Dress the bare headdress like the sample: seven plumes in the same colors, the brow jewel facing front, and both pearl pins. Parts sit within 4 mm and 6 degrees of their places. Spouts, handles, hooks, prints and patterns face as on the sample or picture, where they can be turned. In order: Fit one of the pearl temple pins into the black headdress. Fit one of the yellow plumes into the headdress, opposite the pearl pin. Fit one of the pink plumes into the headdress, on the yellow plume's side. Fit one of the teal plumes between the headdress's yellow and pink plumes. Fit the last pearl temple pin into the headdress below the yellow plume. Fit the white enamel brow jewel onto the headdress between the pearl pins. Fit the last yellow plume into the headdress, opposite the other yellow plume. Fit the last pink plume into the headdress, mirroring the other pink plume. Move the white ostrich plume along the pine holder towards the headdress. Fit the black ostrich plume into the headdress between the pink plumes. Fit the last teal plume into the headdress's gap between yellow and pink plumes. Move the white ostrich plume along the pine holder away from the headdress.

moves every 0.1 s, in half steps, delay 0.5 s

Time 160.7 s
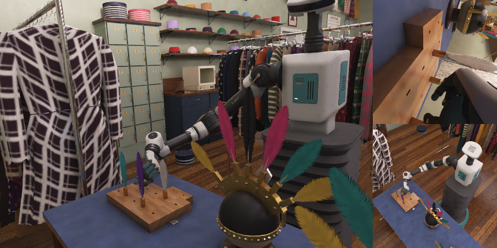C512 R448607483437551442568500426013t515527624i515567625m506543574r490540566l478539560e532565553

R490506490
R493504492
R495502493
hold
hold
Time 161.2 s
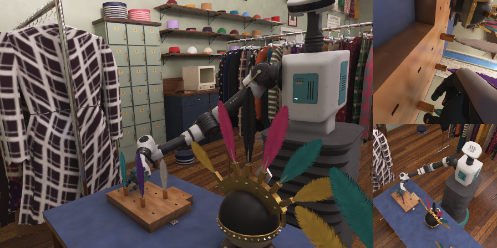C512 R441609481436550442567500426013t515527624i515567625m506543574r490540566l478539560e528564544

R504496500
hold
R503496499
hold
hold
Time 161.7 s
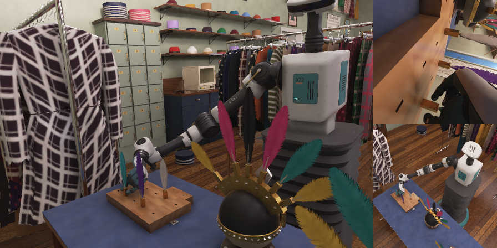C512 R439610479436550442567500426013t515527624i515567625m506543574r490540566l478539560e525563539

Rt500504500i500496500
hold
Ri500496500
Rt500503500i500495500
R503496499t500503500
Rt500503500i500495500
Rt500503500i501495500
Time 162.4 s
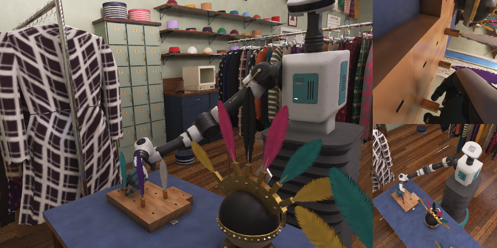C512 R439610479436551443567500426011t515528624i516565625m506543574r490540566l478539560e525563538

R504492500t500504500i500499500
R504482500t500503499i501496498
R503468499t500506498i501493497m500500497r500500497l501500497
R503460499
R505458503t501507498i501493498m500500497r500500497
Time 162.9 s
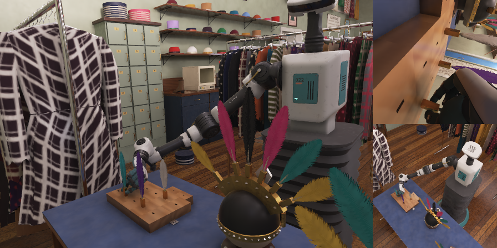C512 R439611479436550442567500426004t515533624i516559626m506544574r490540566l478539560e525563538

R518466506498498499500m500500497r500500497l500500498
R535472511496496495500m500500497r500500497l500500498
R560476516493492492500m500500497r500500497l500500498
R580478521494490487500m500500497r500501497l500501498
R596480521494490487500
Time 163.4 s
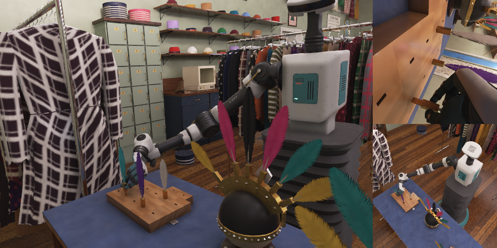C512 R439605479436551443567501426002t515534624i516558625m506544572r490540563l479539557e526563541

R604478516494488487500m500500497l500501498
R606478504493488484500r499501499
R601476489493490484500
R594474469492494486500
R588468452491496488500
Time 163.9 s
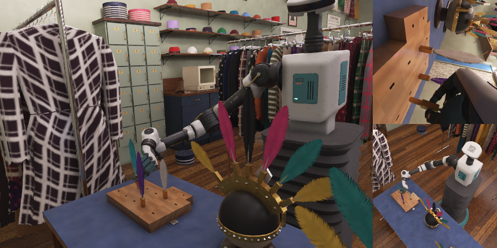C512 R453599482443553437570493429002t516534624i516557625m507544567r491540559l479540554e531562555

R577462438493498489500
R571456433492500491500
R568452426489500491500
R566452425488500493500
R565450427490502494500
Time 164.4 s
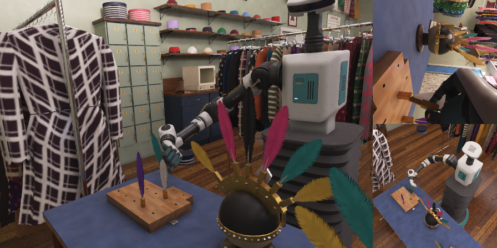C512 R481593478455555429574478436002t516534624i516557625m507544565r490541558l478541552e540554576

R567450428490504494500
R567448428488504493500
R568450431488502493500
R570450432488502493500
R569448433486502492500
